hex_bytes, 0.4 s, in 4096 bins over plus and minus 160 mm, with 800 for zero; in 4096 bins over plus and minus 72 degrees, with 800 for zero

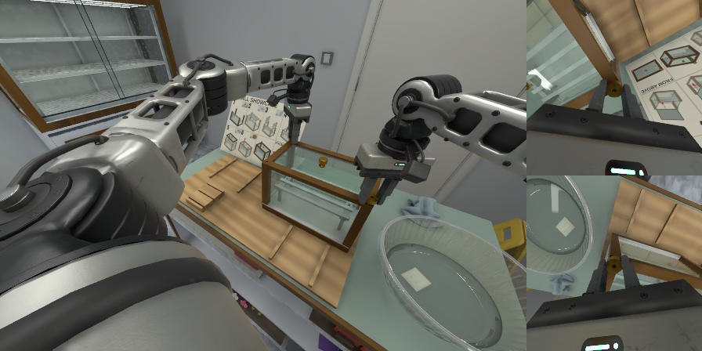R 238 287 280, 0 100 0, -100 0 8, 26. L 102 288 569, -1 100 0, -21 0 98, 27. Base. Head 47 39. Camera 513, 0 63 78, 100 0 0

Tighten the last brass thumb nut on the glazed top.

8008008008008008A3FF68098027FF8007FE8A3FF6800800800800800
